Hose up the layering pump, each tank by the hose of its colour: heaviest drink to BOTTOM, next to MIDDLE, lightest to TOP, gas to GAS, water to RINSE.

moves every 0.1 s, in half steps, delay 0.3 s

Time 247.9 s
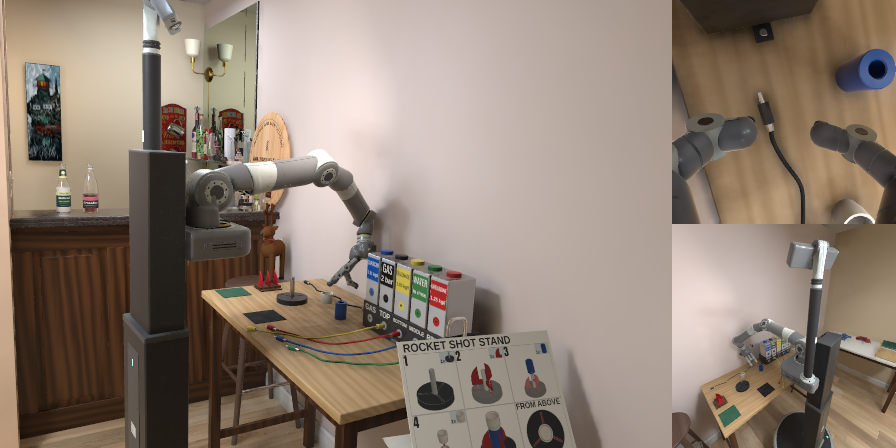C509 R534634726501590457403490477040t500467658i530625657m500531660r470625657e489521683

R500540502508500500500e519530475
R497538504
R500524500
R500510498
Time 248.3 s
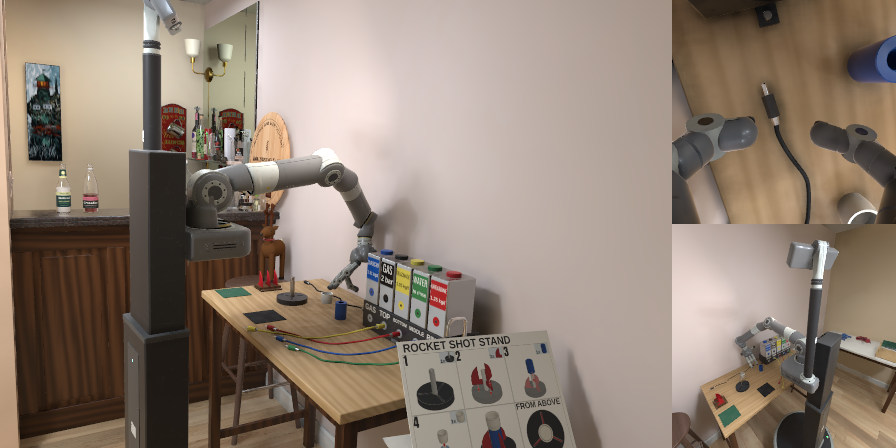C509 R535640727501595469403494477040t500467658i530625657m500531660r470625657e495523674

hold
hold
hold
R500526498t500505500m500495500
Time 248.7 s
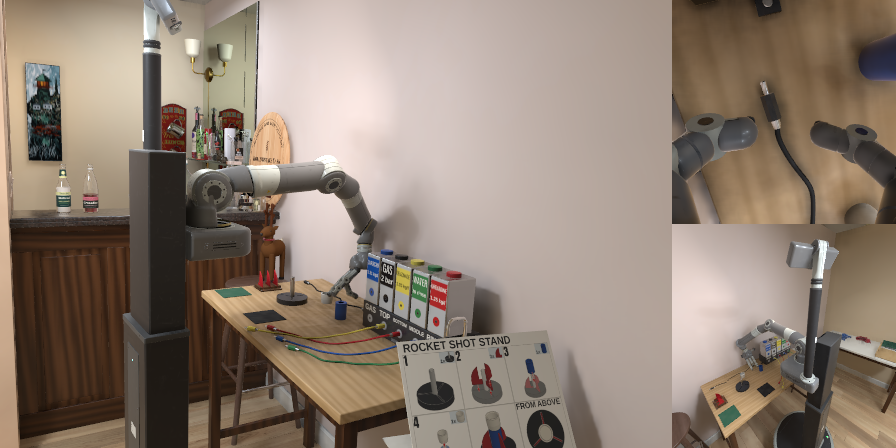C509 R535644727501595469403493477040t500467658i530625657m500531660r470625657e496526675

R500554498
R500556500t500505500m500495500
R502540500t500504500m500495500
R500522498m500495500
